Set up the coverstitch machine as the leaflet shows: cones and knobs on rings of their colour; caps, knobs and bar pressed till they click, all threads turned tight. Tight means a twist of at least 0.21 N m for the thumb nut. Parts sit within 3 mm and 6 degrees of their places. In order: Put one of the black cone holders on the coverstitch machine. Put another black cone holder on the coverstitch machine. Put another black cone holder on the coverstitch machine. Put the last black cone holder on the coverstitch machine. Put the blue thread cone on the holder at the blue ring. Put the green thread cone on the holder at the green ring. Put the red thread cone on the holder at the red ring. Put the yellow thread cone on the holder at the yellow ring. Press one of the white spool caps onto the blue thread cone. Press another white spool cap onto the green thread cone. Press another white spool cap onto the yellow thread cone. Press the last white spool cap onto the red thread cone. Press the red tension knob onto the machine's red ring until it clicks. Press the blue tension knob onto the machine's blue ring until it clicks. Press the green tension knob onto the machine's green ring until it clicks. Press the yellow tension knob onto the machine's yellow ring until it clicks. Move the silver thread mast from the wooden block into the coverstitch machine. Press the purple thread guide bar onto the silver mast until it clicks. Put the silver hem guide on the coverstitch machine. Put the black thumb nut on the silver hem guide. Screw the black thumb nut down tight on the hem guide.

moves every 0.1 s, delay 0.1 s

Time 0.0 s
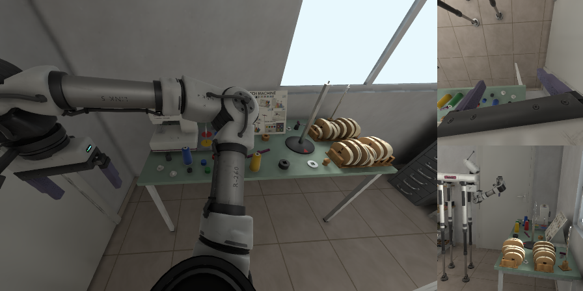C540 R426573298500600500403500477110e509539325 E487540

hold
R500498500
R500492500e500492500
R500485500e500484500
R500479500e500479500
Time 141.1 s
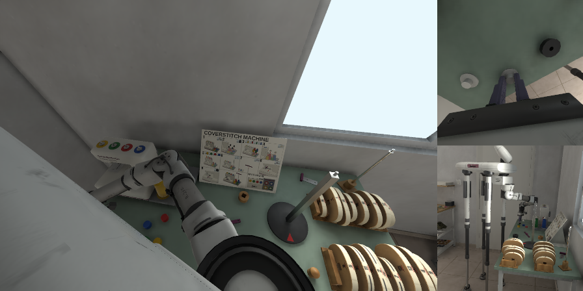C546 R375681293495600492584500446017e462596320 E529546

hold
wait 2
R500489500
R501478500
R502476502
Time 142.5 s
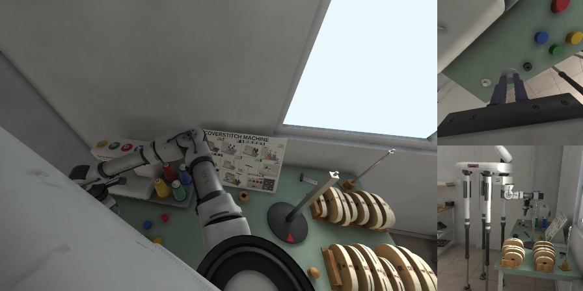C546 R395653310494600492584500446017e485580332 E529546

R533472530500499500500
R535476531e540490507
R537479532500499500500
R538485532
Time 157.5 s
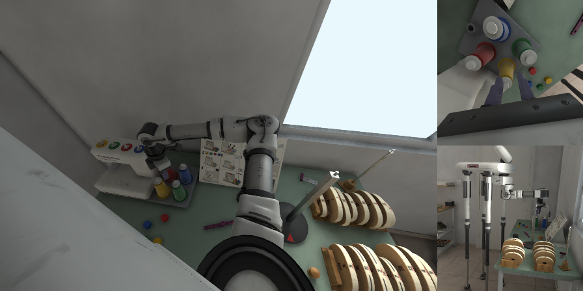C546 R441640336496600498570501429031e532570332 E529546

R501526458503484496500
R497532462504484496500
R493537466504484497500
R492540471504484497500
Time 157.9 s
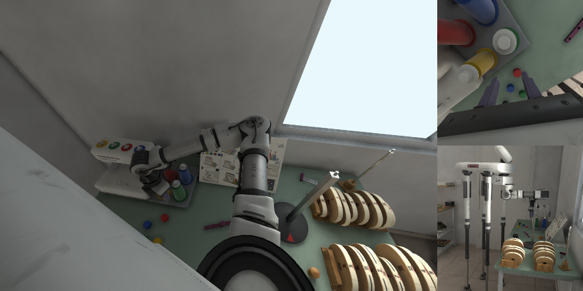C546 R440654319502600503585500448048e524573334 E529546

R493540476504484498500
R493538480503486499500
R495528486502490499500
R497517493501494500500
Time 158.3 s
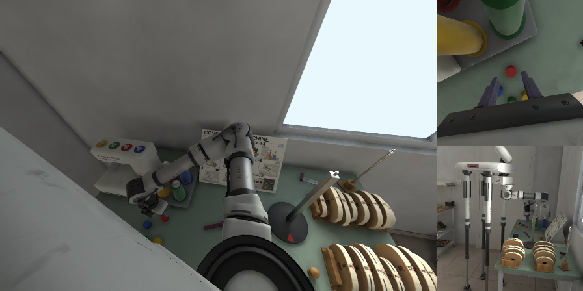C546 R437670310503600509594500466048e514581335 E529546

R499509497501497500500
hold
hold
R500500500
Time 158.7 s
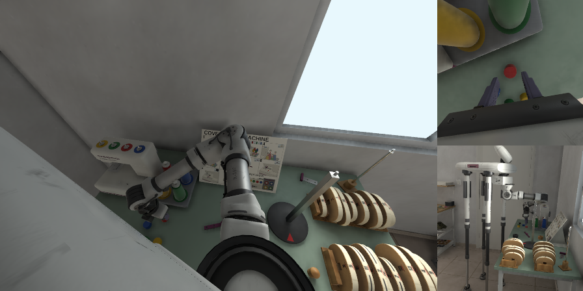C546 R437672309503599510595500469048e513582335 E529546

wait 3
R501512502
R501524503
R500525502
R500519500
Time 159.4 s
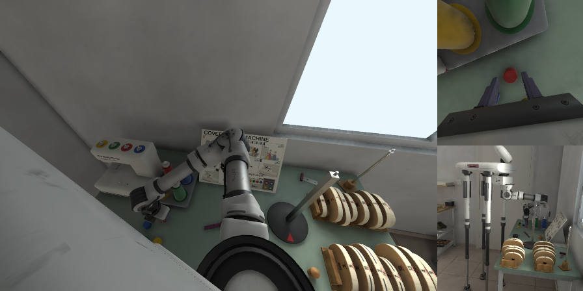C546 R437680310503599510595500469048e512587335 E529546

R500511500
hold
hold
R500499500500499501470
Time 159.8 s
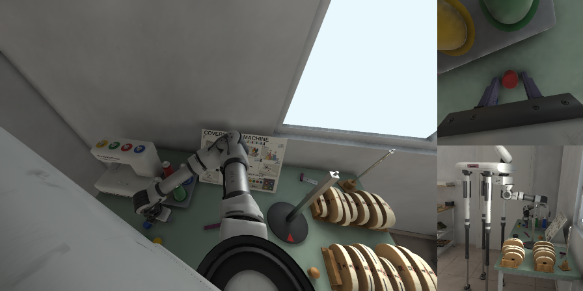C546 R437683310503599510595500469048e512588335 E529546

hold
R500500500500500500500
hold
hold
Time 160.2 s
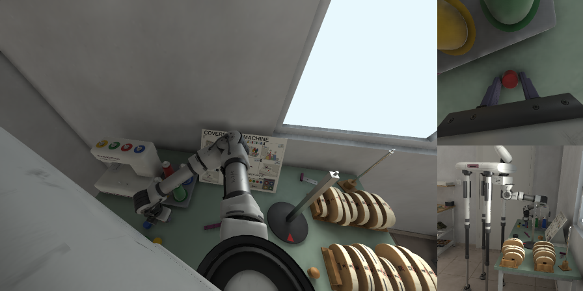C546 R437683310503599510595501470033e512588335 E529546

hold
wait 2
R500489500
R500478500
R499476502
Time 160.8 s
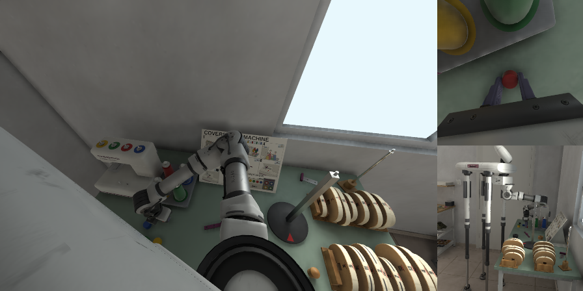C546 R437679310502599510595501470033e513586335 E529546

R497479504
R493475509
R487469515
R483464520
